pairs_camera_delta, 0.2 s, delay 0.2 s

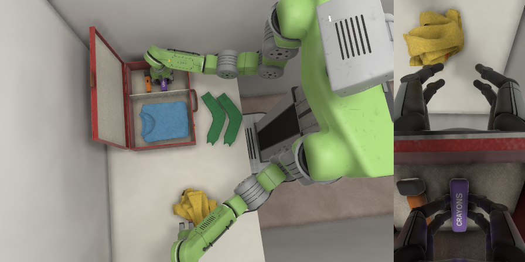R -173 -264 1308, 0 19 98, 99 -11 2, 27, tips 18 -21 146, 18 22 146, -18 21 146, -18 -22 146. L -35 432 1034, 1 19 98, 11 98 -19, 59, tips 18 37 146, 18 -38 146, -18 -38 146, -18 38 146. Base. Camera 1257, -1 -19 -98

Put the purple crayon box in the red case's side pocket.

R: position x=+0 y=+0 z=+0 grip=+2 thumb thumb_x=+0 thumb_y=-1 thumb_z=+0 index index_x=+0 index_y=+1 index_z=+0 middle middle_x=+0 middle_y=+1 middle_z=+0 ring ring_x=+0 ring_y=-1 ring_z=+0 | L: position x=+0 y=+0 z=+0 grip=-1 thumb thumb_x=+0 thumb_y=+0 thumb_z=+0 index index_x=+0 index_y=+0 index_z=+1 middle middle_x=+0 middle_y=+0 middle_z=+1 ring ring_x=+0 ring_y=+0 ring_z=+1 | base forward=+0 left=+0 turn_left=+0.0
